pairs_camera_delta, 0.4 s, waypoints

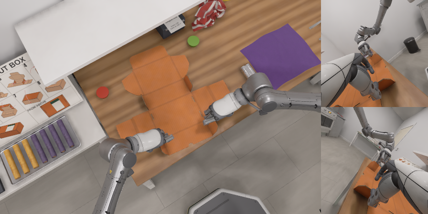R 205 57 1105, -27 43 86, -87 27 -41, 16, tips 17 30 119, 17 78 123, 7 47 80, -11 44 71. L 8 142 1083, 33 17 93, -85 48 21, 16, tips 17 -30 119, 17 -77 124, 7 -47 80, -11 -43 71. Base. Camera 1136, -3 -32 -95

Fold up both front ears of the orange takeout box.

R: position x=-29 y=+19 z=+7 rotation rx=-2.9 ry=-4.4 rz=+1.4 thumb thumb_x=+0 thumb_y=-1 thumb_z=+4 index index_x=+0 index_y=+0 index_z=+0 middle middle_x=+0 middle_y=+0 middle_z=+0 ring ring_x=+0 ring_y=+0 ring_z=+0 | L: position x=+33 y=-7 z=+14 rotation rx=+1.8 ry=+4.8 rz=-1.7 grip=-1 thumb thumb_x=+0 thumb_y=+0 thumb_z=+4 index index_x=+0 index_y=+0 index_z=+0 middle middle_x=+0 middle_y=+0 middle_z=-1 | base forward=+0 left=+0 turn_left=+0.0
